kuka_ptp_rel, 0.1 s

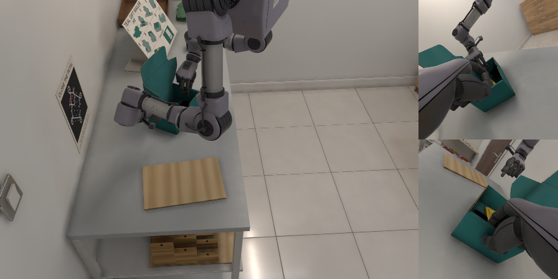R joints -5 -1 87 49 -85 -97, 319 -114 61, 0 21 -98, -1 98 21, 3, tips 15 40 123, 21 58 125, 5 58 125, -12 43 56, -28 40 51. L joints -15 14 106 66 -85 -86, 289 178 132, 2 -27 -96, -4 96 -27, 0, tips 32 -78 95, 27 -111 121, 5 -40 64, -11 -37 58, -27 -36 55. Torso joints 774. Base. Camera -367 1013 1110, 32 -62 -72, -90 -44 -2

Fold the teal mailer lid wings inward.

R: PTP_REL {A1 -0.01, A2 0.14, A3 0.07, A4 0.08, A5 -0.04, A6 0.04}
R: GRIP(0.0)
L: PTP_REL {A1 0.14, A2 -0.46, A3 0.02, A4 -0.56, A5 -0.31, A6 -0.46}
